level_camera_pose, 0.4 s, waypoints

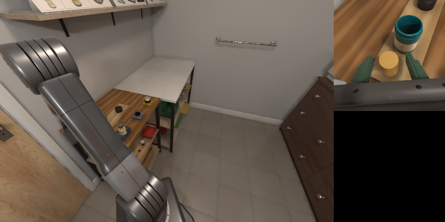R -430 602 538, -15 66 74, 98 -1 21, 60. Base. Camera 648, 0 65 76, 100 0 0
R393651384485566574598499521060 B500500500

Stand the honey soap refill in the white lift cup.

R393651384485566574598499521020
